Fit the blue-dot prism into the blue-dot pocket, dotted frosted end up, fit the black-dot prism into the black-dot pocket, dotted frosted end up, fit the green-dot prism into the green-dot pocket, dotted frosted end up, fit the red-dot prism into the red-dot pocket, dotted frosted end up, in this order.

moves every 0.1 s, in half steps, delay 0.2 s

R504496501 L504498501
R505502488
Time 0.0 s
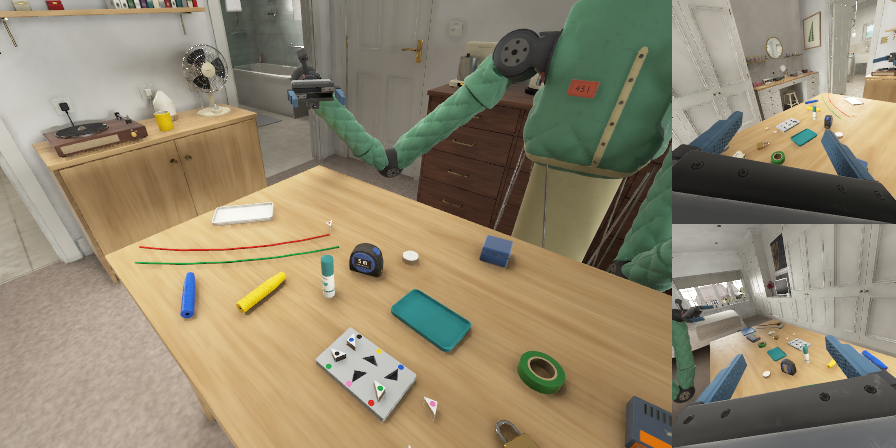C534 R487551461525507403403496475110e549635563 L632549355402507483486537592110e693660414

R507510471502500501500
R508520448507502502500 L502498499
R511528428513504503500
R514534415522504504500
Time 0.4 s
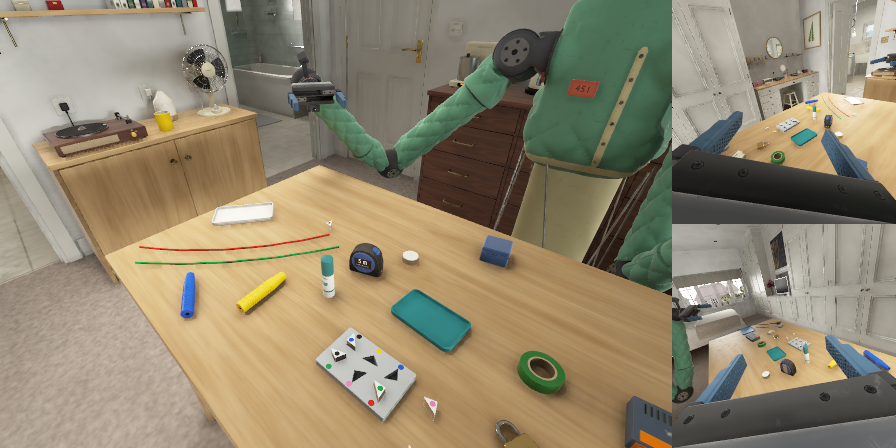C534 R487553457525508403403496475110e549635562 L632549355402507483486537592110e693660414

R515538411531504506500e463466485
R516538408536506509500e455458481
R515540404536508509500e451454474
R514538407535508507500e451452464
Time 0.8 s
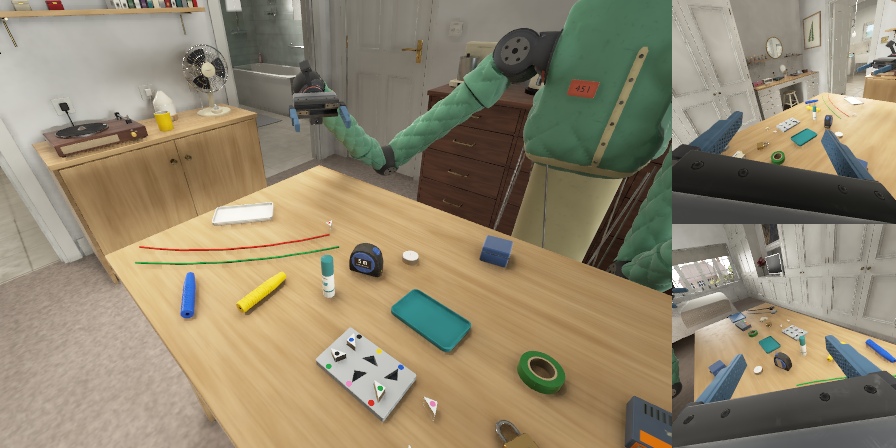C534 R490562438522526406403497477110e544631560 L632549355402507483486537592110e693660414

R514538407537506506493e453452449
R516536408537506506500e456452438
R516538408535508507488e461458426
R515538406537508506500e466460414
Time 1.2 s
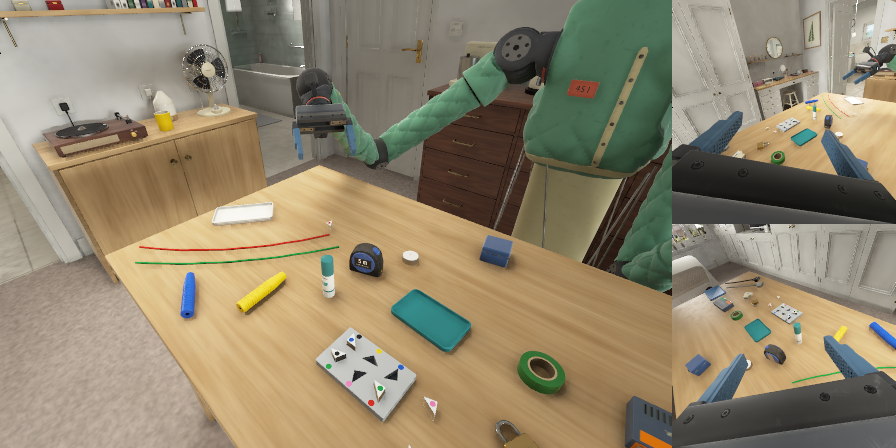C534 R492571418516551415402498481103e534621552 L632549355402507483486537592110e693660414

R515540404537506506491e470460400
R514536407537506506500e477462394
R515540406537506504491
R514536407537506504500
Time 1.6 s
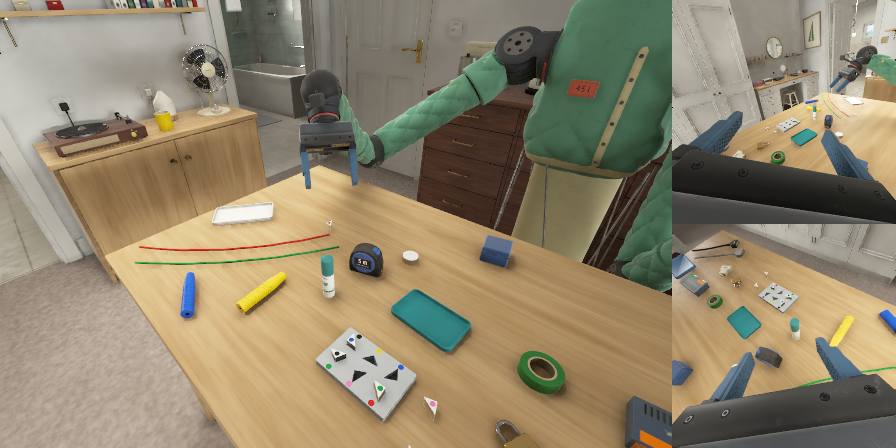C534 R495580398509572431401498485085e527612536 L632549355402507483486537592110e693659414

R515538404537506504491
R515536406537506504500
R516538408537506504491e514460372
R517538406537506504500
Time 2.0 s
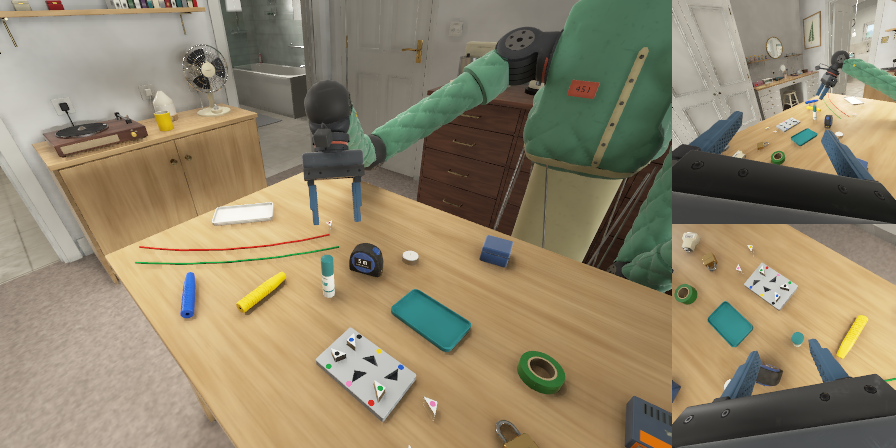C534 R497589378505588453401499488067e524603513 L632549355402507483486537592110e693660414

R516538408534506503491
R514542409536506502500
R514550415536506502491
R514560423532504502500
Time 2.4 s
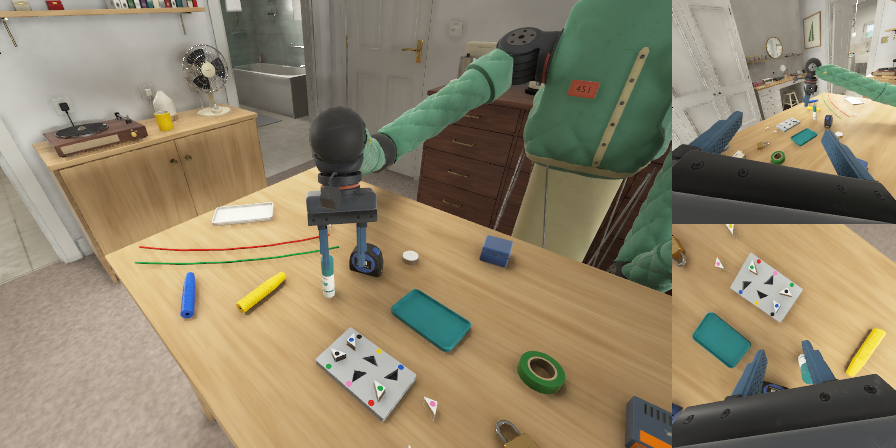C534 R500598358502597477400500492049e527593487 L632549355402507483486537592110e693659414

R511568443521504502491
R508564460513502503500e545492429
R504548478507500502491
R504532491
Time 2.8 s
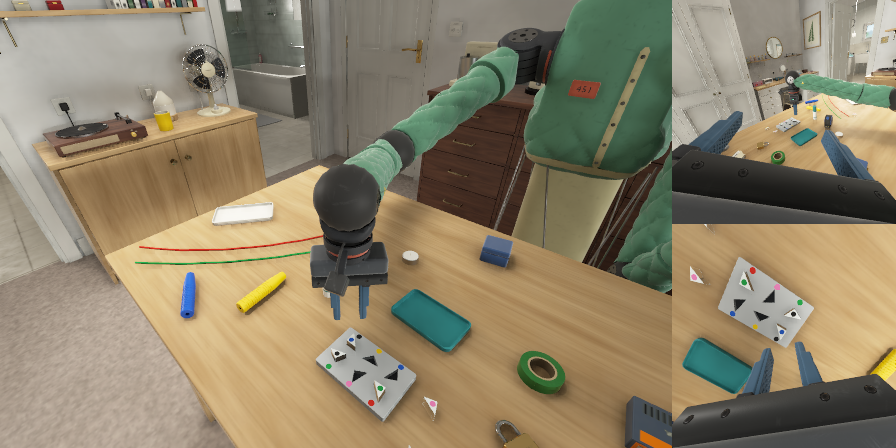C534 R502612343501600499400501496031e535584464 L632549355402507483487537592110e693659414

R503516497
hold
R502498501
hold
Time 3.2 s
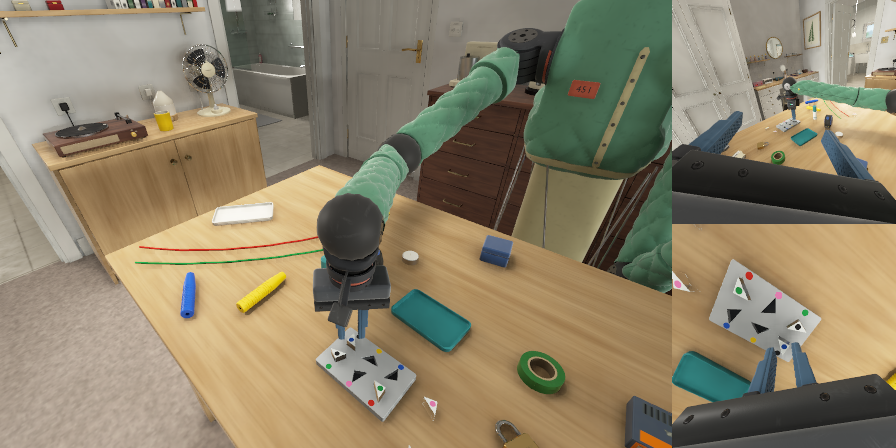C534 R502619340500600501400500496022e539585460 L632549355402507483486537592110e693659414

R501498502
hold
hold
R502496501
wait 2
R505494503
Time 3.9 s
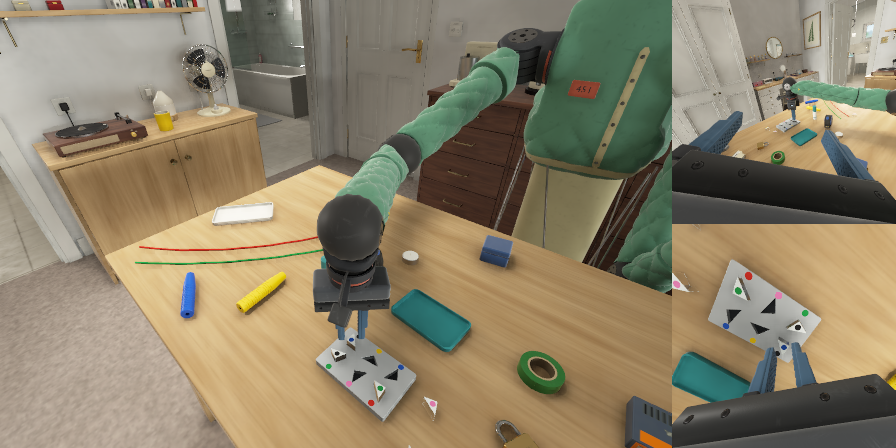C534 R502619340500600500400500496022e539585460 L632549355402507483487537592110e693659414

R505492503
hold
hold
hold
R501512502
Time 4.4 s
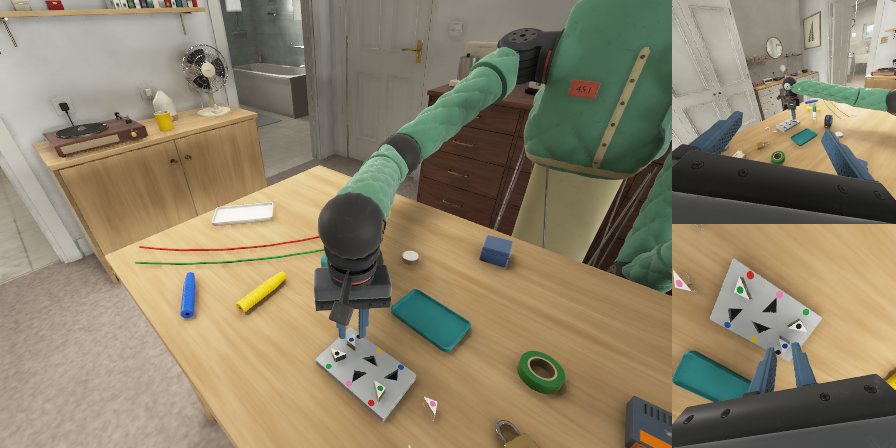C534 R502618341500600500400500496022e538585460 L632549355402507483487537592110e693659414

R499528502498502499500
R499530502
R501518502500500500500
R502508501
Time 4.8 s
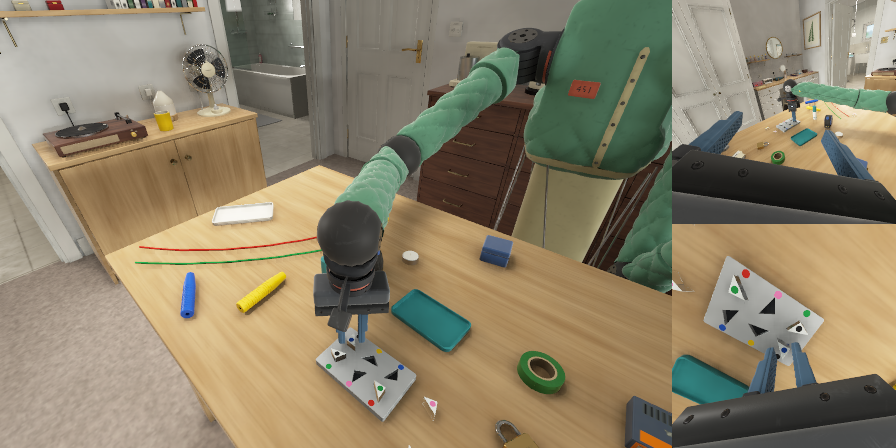C534 R502622341501600500400501496022e539587461 L632549355402507483487537592110e693659414

hold
hold
R503496503500500500478
hold
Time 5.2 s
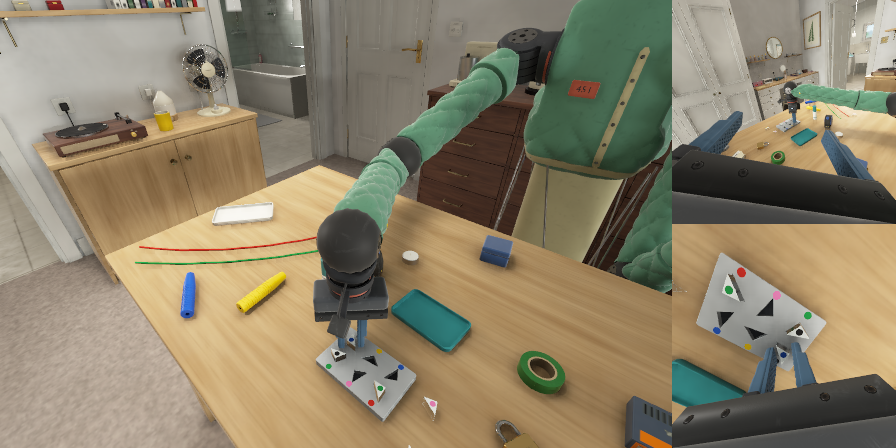C534 R502624341500600500400500496022e539588461 L632549355402507483486537592110e693659414

hold
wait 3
R502488501
R502476499
R504464499498492501500
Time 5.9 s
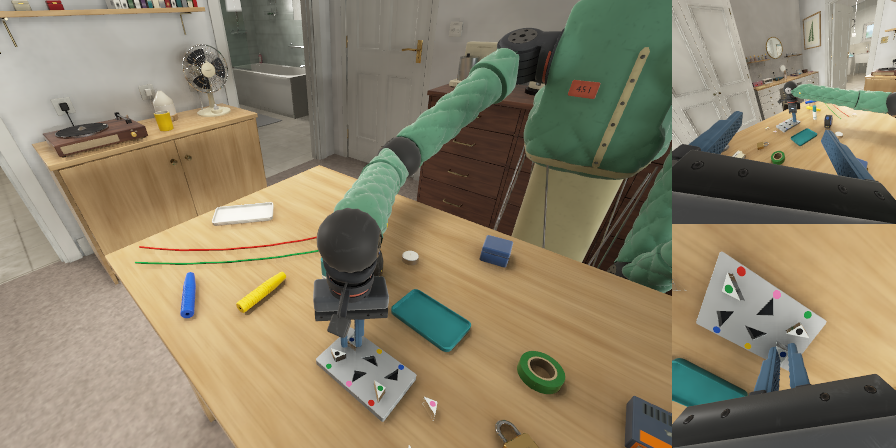C534 R502624341501600500400501496013e539588461 L632549355402507483487537592110e693659414

R507460496500482500500
R510468493499468498500
R515482487501454496500
R516496489501450498500e517486470
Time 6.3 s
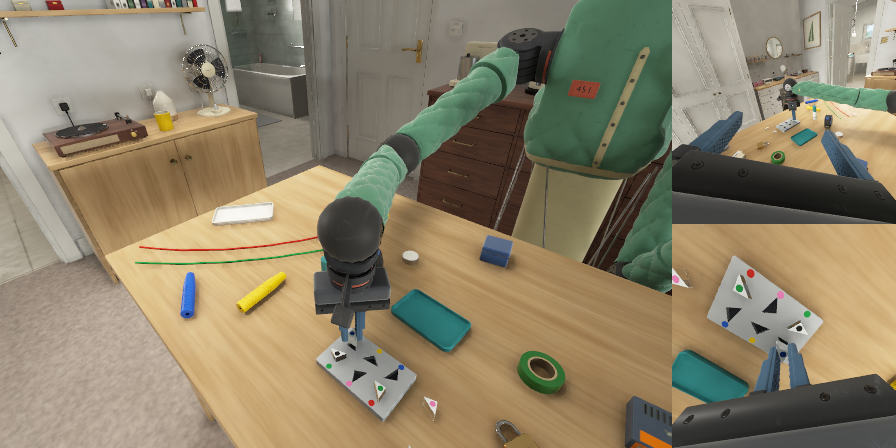C534 R502619340500600500401500490013e538585460 L632549355402507483486537592110e693659414

R515496487501448498500
R516498489501448498500
R515494487501446498500
R516496489501446498500
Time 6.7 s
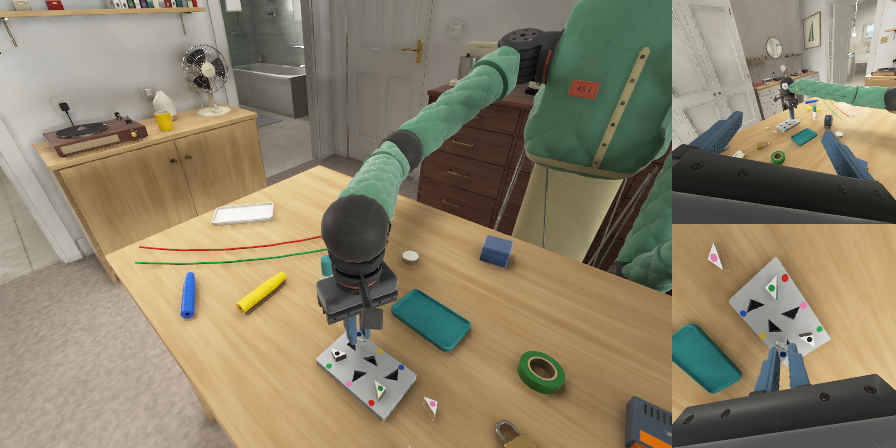C534 R505618338503600501410503456013e539582457 L632549355402507483487537592110e693659414

R516498489501448498500
R515496487501448498500
R515496487501448498500
R514498490504448499500
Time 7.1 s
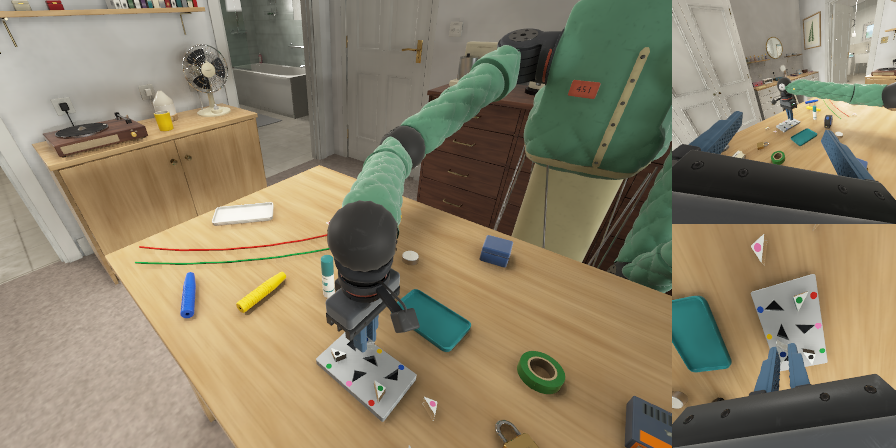C534 R508617335503600504434505425013e540578454 L632549355402507483486537592110e693659414

R516498489504448499500e527484463
R518496489502450499500
R518498489502448499500
R516496489502448499500
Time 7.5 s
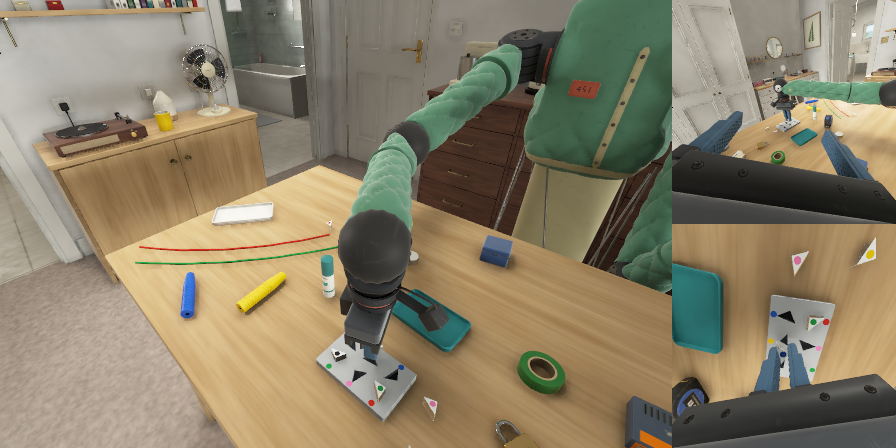C534 R511618332502600507467508406013e542575450 L632549355402507483486537592110e693659414

R516496489504448499500
R516496489504448501500
R516496489502448501500
R516500491502448501500
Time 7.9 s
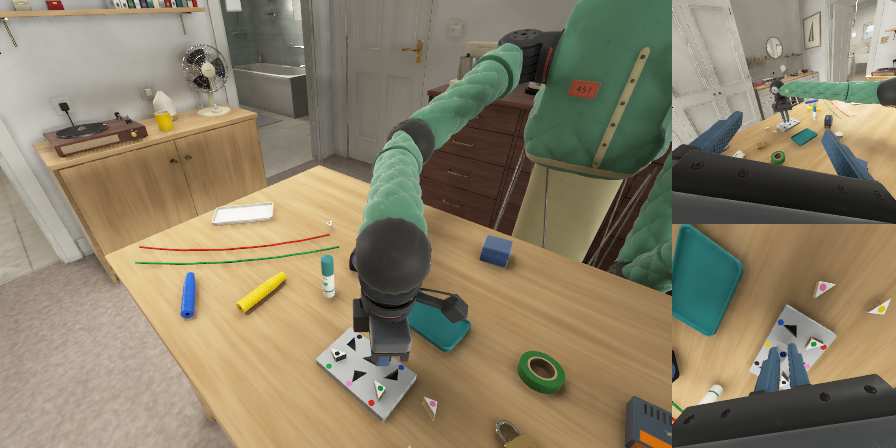C534 R514618329500600510505510401013e544572447 L632549355402507483486537592110e693659414

R514502492502452501500
R512508492502462499500e527502476
R509512495500476500500
R506512498500486500500
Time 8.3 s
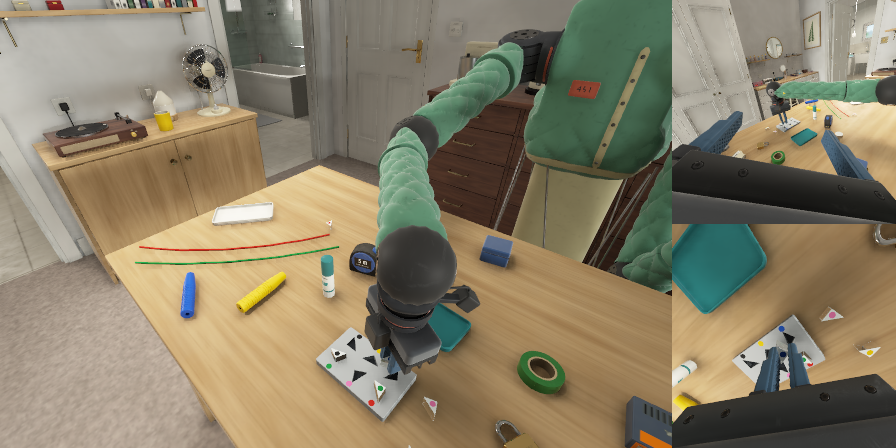C534 R517619327495599511542512410013e545570445 L632549355402507483486537592110e693659414

R504504501
R503498503500498500500
hold
hold
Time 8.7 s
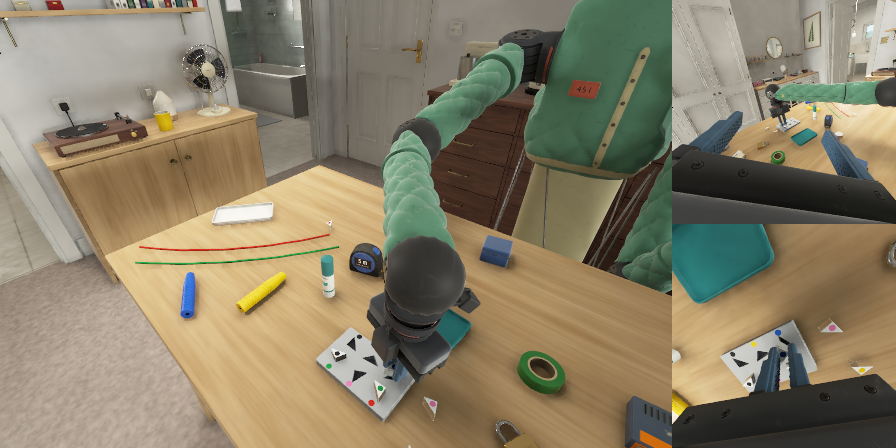C534 R518621325494599511552513416013e546571445 L632549355402507483486537592110e693659414

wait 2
R501502502
R501506502
R501506504
R503502503
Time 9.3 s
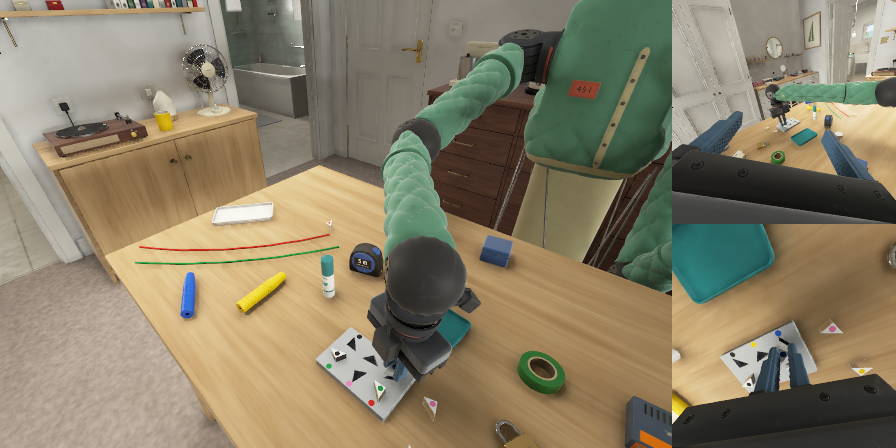C534 R518621326493599511553513416013e546571445 L632549355402507483486537592110e693659414

R504500501
R504498499
R504500499498500499500
R502500501495500497500
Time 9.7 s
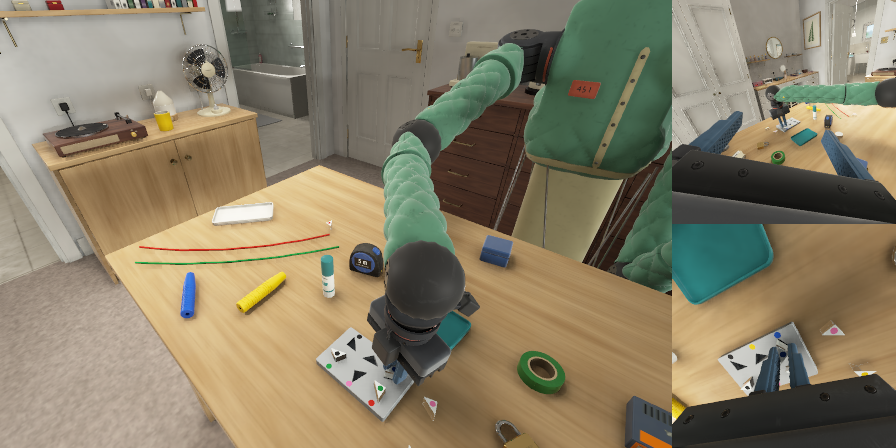C534 R518623326493599511553513416013e546572444 L632549355402507483486537592110e693659414

R501502504490500494500
R499500504487500491500
R497502505488500493500
R501502504490500494500
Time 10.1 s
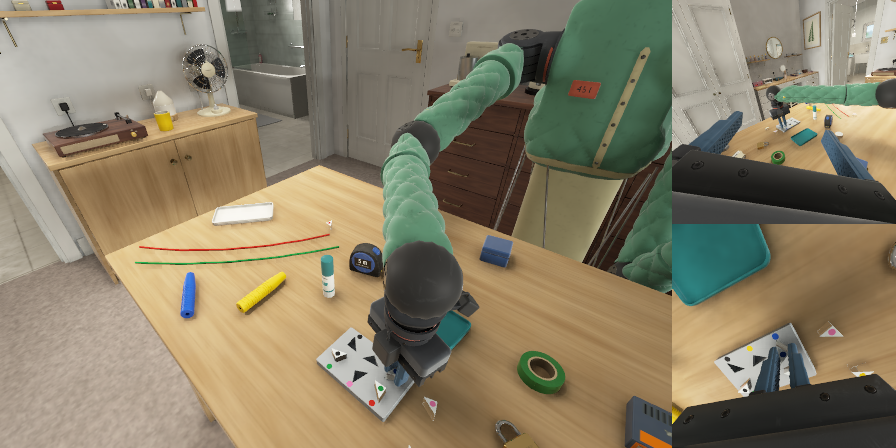C534 R519624325495600507553509416013e545573446 L632549355402507483487537592110e693659414

hold
R501498502
hold
hold
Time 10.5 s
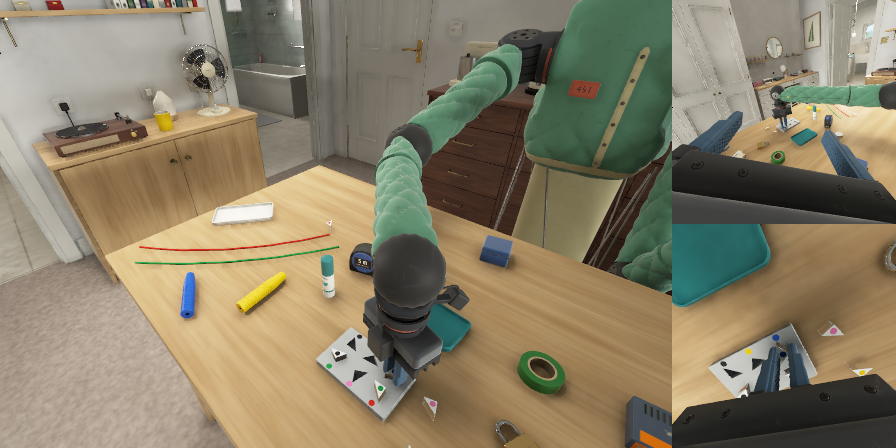C534 R518624326500600500553501415013e543576450 L632549355402507483486537592110e693659414

R501498502500500500510
R501498504500500500507
hold
hold
R501494502
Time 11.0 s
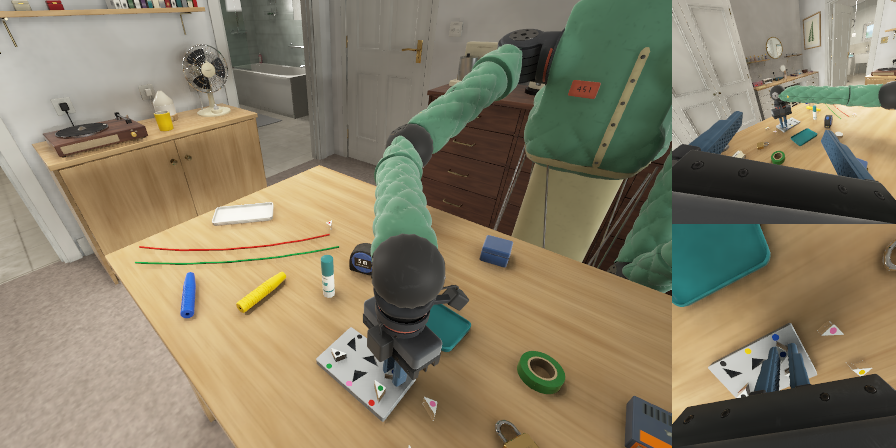C534 R518624326500600501553501415013e543576450 L632549355402507483487537592110e693659414

R501480502
R499468502500502500500
R488468508500516500500
R475480513500532500500
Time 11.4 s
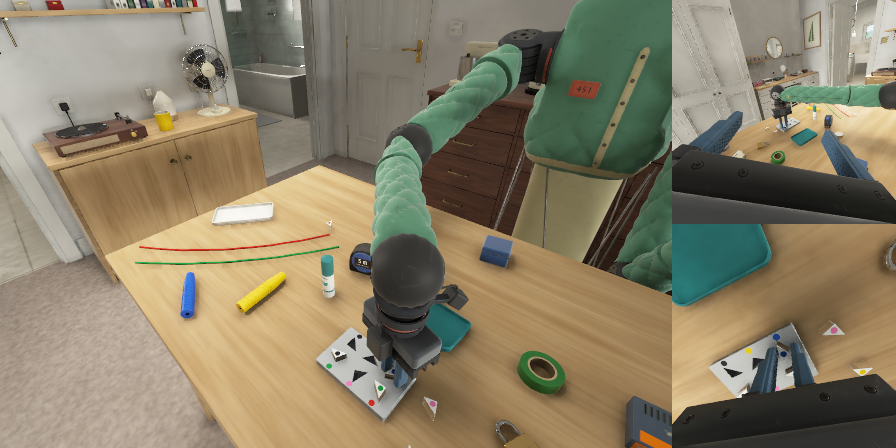C534 R518624326500600501553501415020e543576450 L632549355402507483486537592110e693659414

R467490515498542501500
R467494515498548501500
R467496515500548500500
R465496516500548500500e514502484
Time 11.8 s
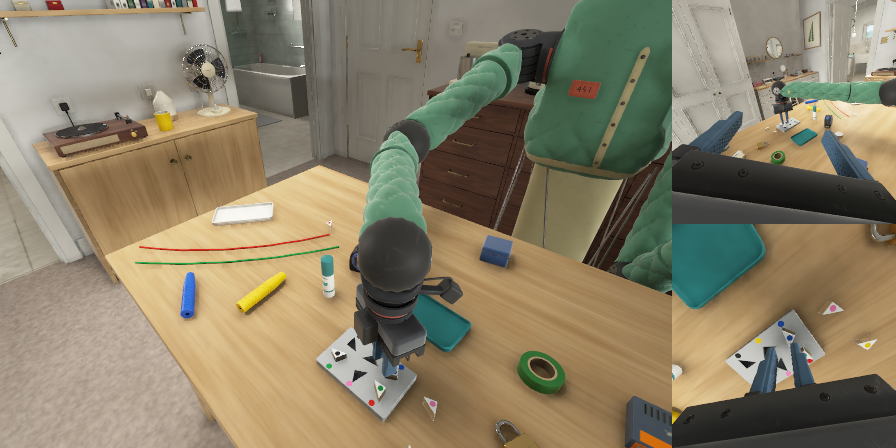C534 R513619327500600500535500406020e541574451 L632549355402507483486537592110e693659414

R467498515500548500500e514502484
R467500515500550500500
R466498514500548500500
R467496515498546501500
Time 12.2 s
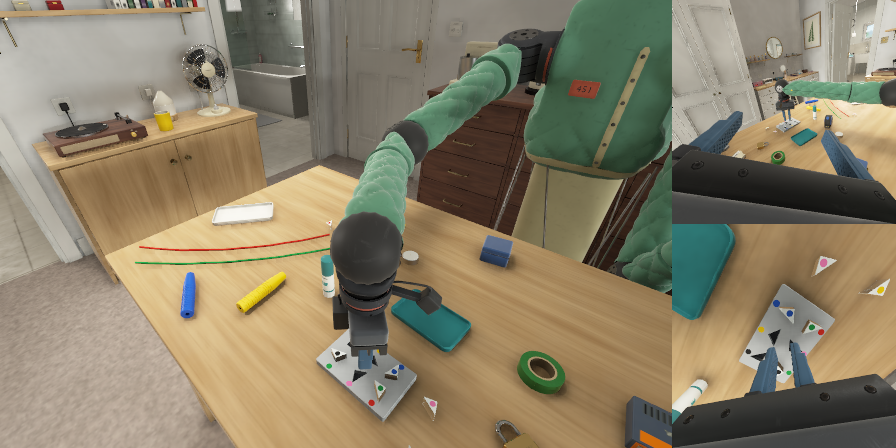C534 R506620330500600501500501400020e540575452 L632549355402507483486537592110e693659414

R471496514498536501500
R475498513501526502500
R486498508501514502500
R495496505500506500500
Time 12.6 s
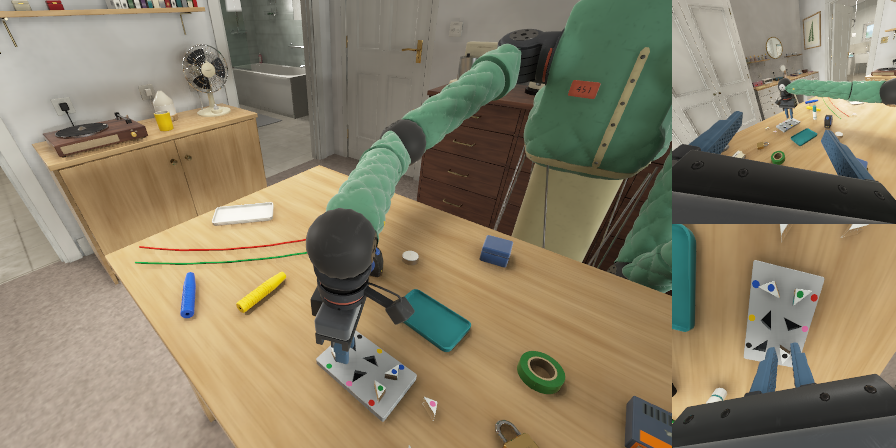C534 R498620333500600500468500405020e539574453 L632549355402507483487537592110e693659414

R499496502
R501496502500500500503
hold
hold
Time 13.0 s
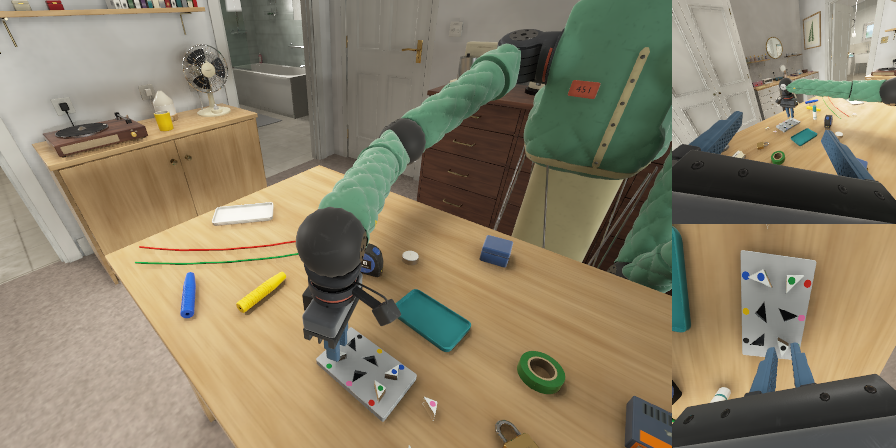C534 R496620334500600500461500408020e539573453 L632549355402507483487537592110e693659414

hold
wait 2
R503510503
R503522503
R503524503
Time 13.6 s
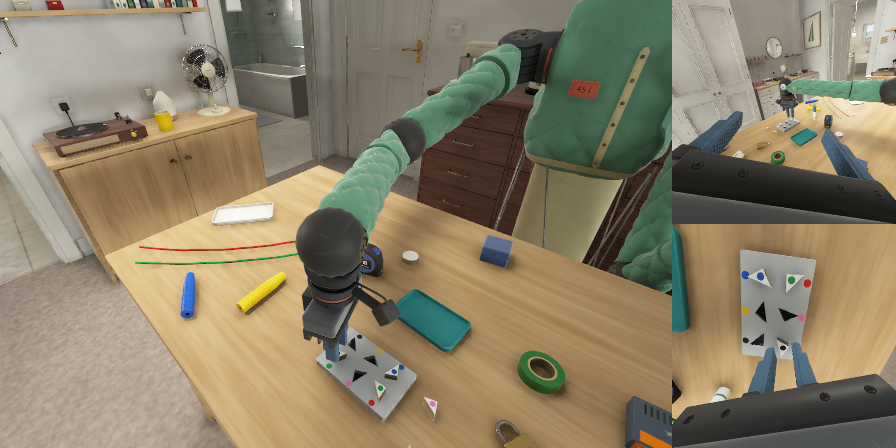C534 R496620334500600500461500408023e539573453 L632549355402507483487537592110e693659414

R502514501
hold
R502498501
R502496501500500500477
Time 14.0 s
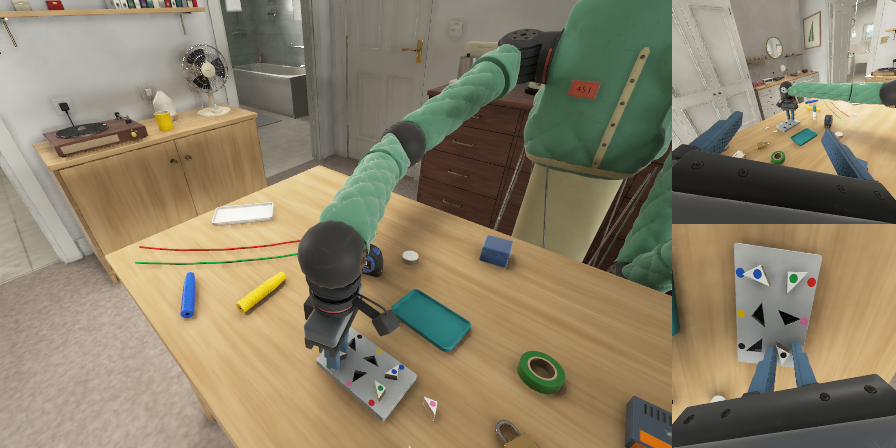C534 R496625334500600500461500408023e540575453 L632549355402507483487537592110e693659414

hold
hold
hold
hold
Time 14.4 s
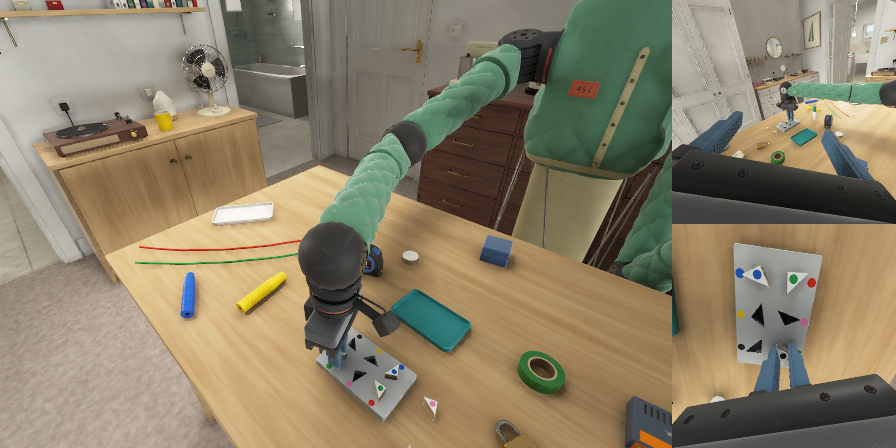C534 R496625334500600501461501408013e540575453 L632549355402507483487537592110e693659414

hold
R503486503
R503476503500502500500
R503464503500508500500
R505462505502518499500
R508472508503532497500
R511486509503546497500e519502478
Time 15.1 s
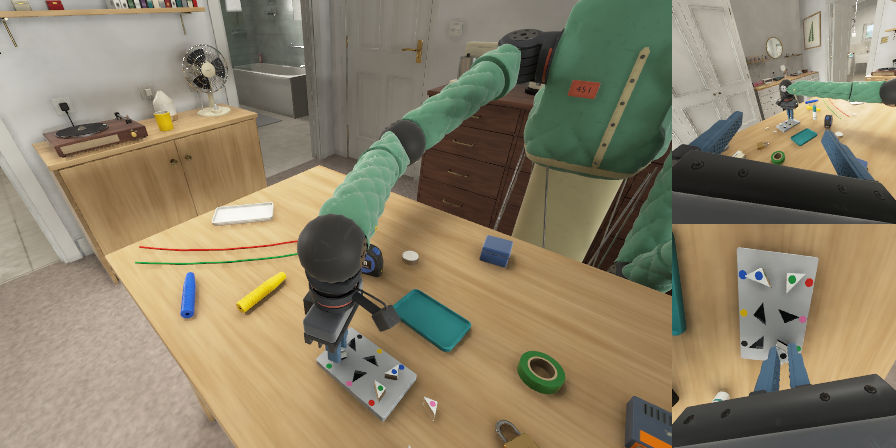C534 R496621334500600500459501409013e539574453 L632549355402507483487537592110e693659414

R511494511503550497500
R514498513505552496500
R512498513505552496500
R514498513503552495500
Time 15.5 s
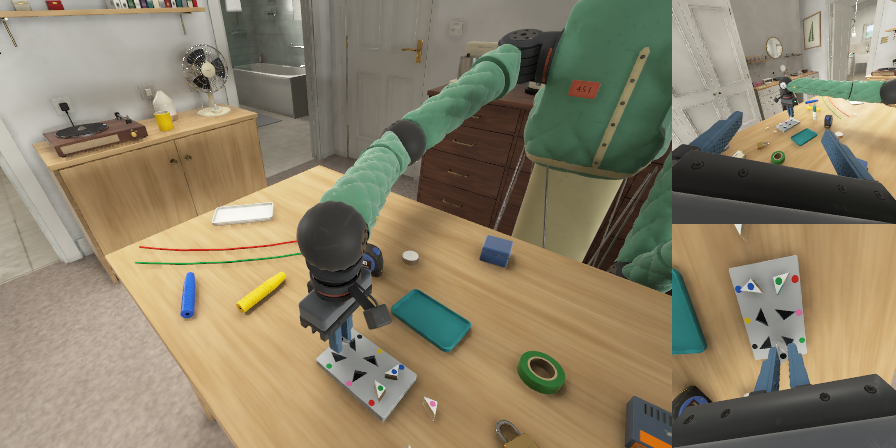C534 R498618336503600502434504425013e539575454 L632549355402507483487537592110e693659414

R513498515503552495500
R513498515503550495500
R512502513503550495500e514518492
R511504509503550495500
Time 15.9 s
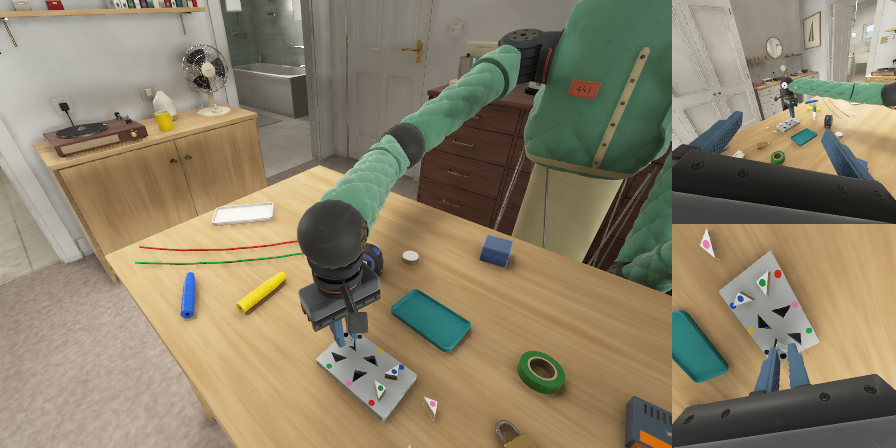C534 R500618338507600503411508456013e539578455 L632549355402507483487537592110e693659414

R510510507501540496500
R508512506499526496500
R504508505499514498500
R503502503500508500500
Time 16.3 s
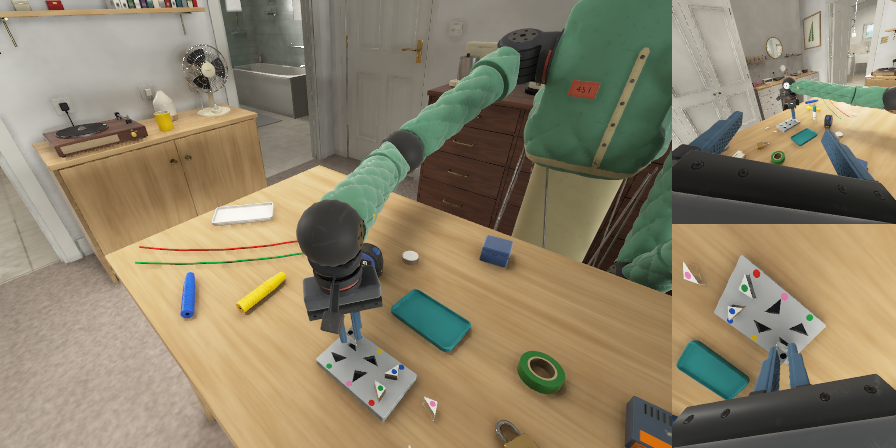C534 R502620340512599502401512489013e539583457 L632549355402507483487537592110e693660414

hold
hold
hold
hold
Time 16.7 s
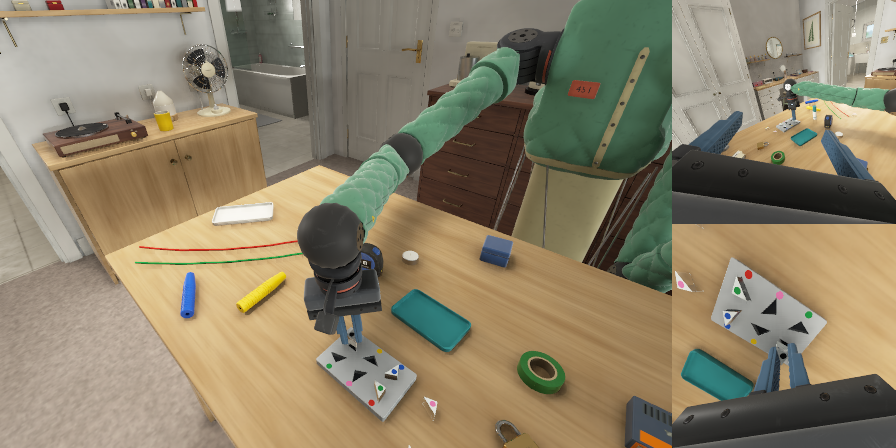C534 R502621341512599501401512496013e539584458 L632549355402507483487537592110e693660414

hold
R502502501
R503506503
R503506503
R501502502
R498500501
R496498501500502500500
